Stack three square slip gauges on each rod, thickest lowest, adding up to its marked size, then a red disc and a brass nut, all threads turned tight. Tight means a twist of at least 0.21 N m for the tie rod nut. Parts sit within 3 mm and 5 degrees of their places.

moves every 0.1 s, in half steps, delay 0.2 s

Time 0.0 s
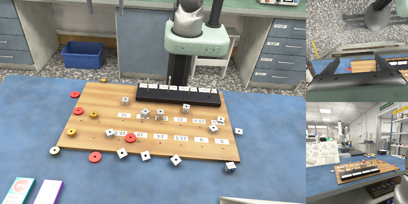C541 R457584480500600500600500493110e530488517

hold
B500495500
B500482500
B500466499
B500455499
B500453499
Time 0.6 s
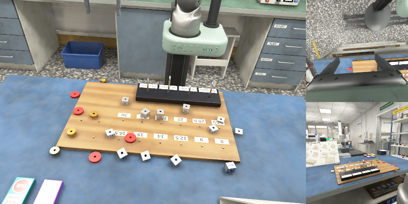C541 R452584480500600500600500493110e527488517

B499460500
B499475500
B501491500
hold
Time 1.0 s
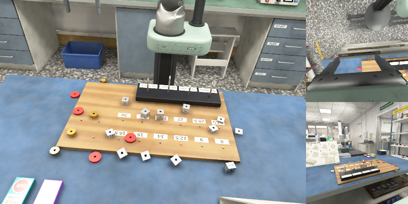C541 R432584482500600500600500493110e508488519

hold
hold
hold
hold
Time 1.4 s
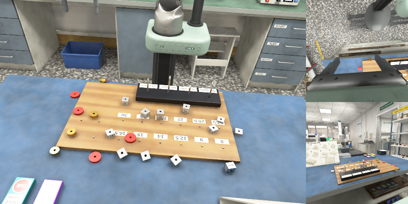C541 R432584482500600500600500493110e505488519

R510506487500502500460
R522512471500504500460
R539522450500508500460
R552530434500512500460
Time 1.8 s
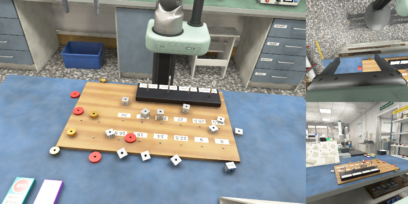C541 R433585480500600500600500492093e506488519

R560534422500514500500
R561534419500516500500
R562534418500516500500
R562534418500518500500
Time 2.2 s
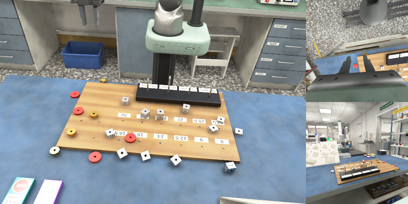C541 R445592465500600500598500482038e507489515

R562534418499520498500
R561534419497520499500
R561534419498520501500
R561534419500520500500
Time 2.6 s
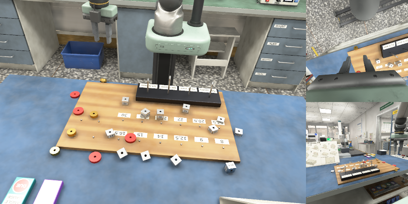C541 R459599447500600500595500468038e507491506

R562536418500520500500
R562536418500520500500
R562534418498520501500
R561534419498520501500
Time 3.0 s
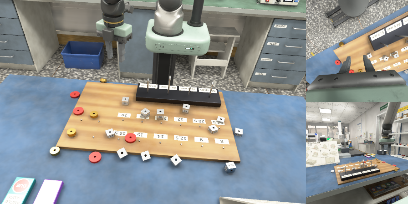C541 R472607429500600501589500454038e509495494

R561534421499518498500
R561536421499516498500
R558542422498516501500
R556550428498514501500
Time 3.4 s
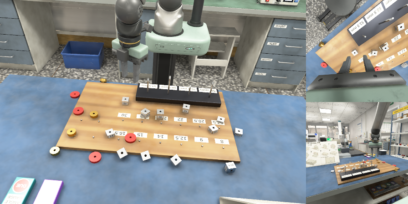C541 R486615411500600500581500441038e513503481

R541554445500510500500
R526554465500508500500
R512542484
R505528496
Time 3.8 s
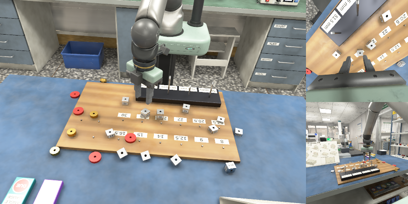C541 R497626397500600501575501434038e517513468

R500512500
R498504501
hold
hold
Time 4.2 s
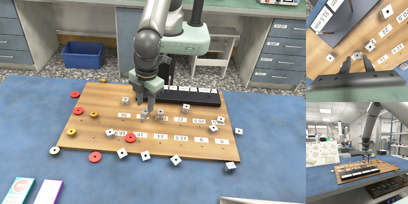C541 R498631395500600500574500433038e518517464

R500510500
R502520499
R502526499
R503528501
R501524502
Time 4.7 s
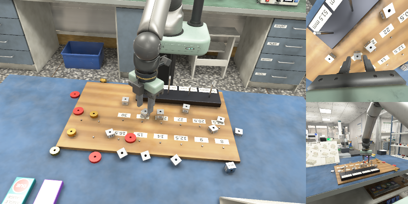C541 R498634395500600500574500433038e518518463

R500516500
hold
R500502500
hold
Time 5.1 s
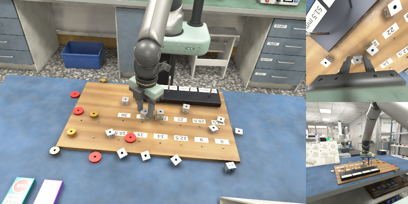C541 R498639395500600500574500433038e517520461

hold
R500500500500500500462
hold
hold
hold
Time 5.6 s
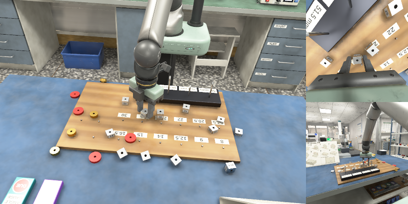C541 R498639395500600500574500433024e517520461

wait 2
R500486500
R505472502500498500500
R526458508500492500500
R549448518500486500500
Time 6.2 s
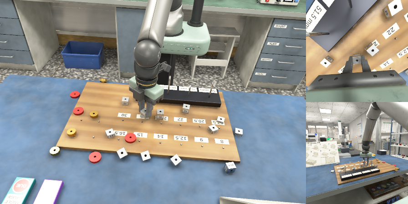C541 R498638395500600500574500433023e517520461

R570442524500480500500
R583444529503474501500
R590448531503470501500
R590448531503468501500
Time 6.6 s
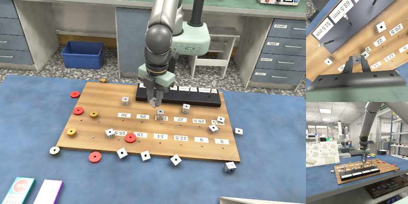C541 R508627399500600500581500441023e522512468

R589448533503468501500
R588450531502468499500
R588450531502470499500
R588450531503472501500
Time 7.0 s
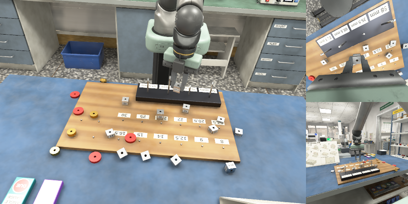C541 R528615406498600501592502462023e530503478

R585454530503474501500
R580462528502478499500
R564476522502484499500
R549490518502490499500
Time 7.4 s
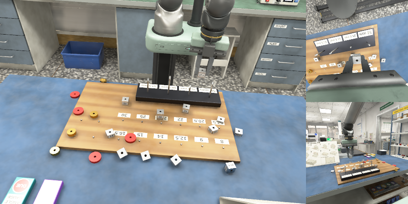C541 R547605413498600502599503483023e535498487

R526504508500494500500
R508514503
R502512499
hold
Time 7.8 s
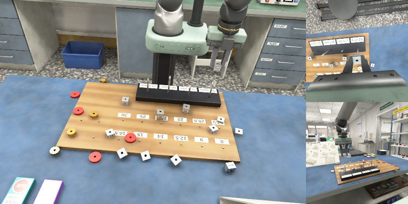C541 R558602417498600502600503492023e537497490

hold
hold
hold
hold
hold
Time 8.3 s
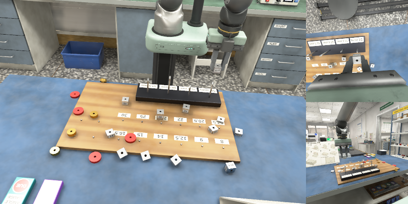C541 R558604417498600502600503492023e538498489

R500516500
R499532498
R499538498
R500534500
R499526503
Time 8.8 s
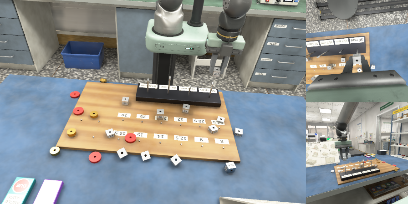C541 R558608416498600502600503492023e538499487

R500518500
R500514500
R500514500
R500514500
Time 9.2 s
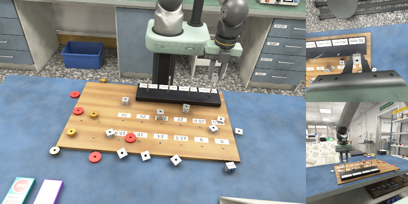C541 R558614416498600502600503492023e539500485

R501516497
R501522497
R502530499
R500540500497500499500
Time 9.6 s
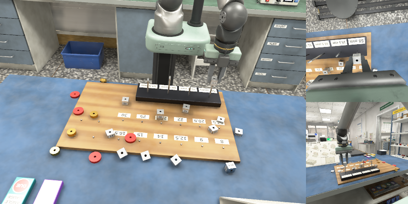C541 R558617416498600503600503492023e539502483

R500546500497500497500
R498544501
R498540501497500499500
R500532500497500499500
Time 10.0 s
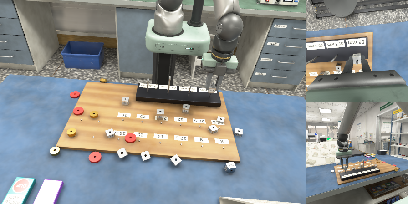C541 R558626416499600501600501492023e540504479

R500524500499500498500
R498512501499500498500
hold
hold
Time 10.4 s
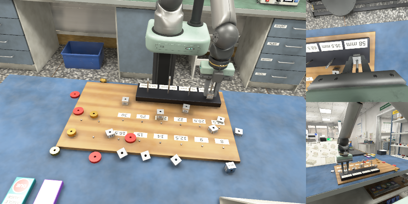C541 R558633416500600500600500492023e541507475

R500500500500500500515
hold
hold
hold
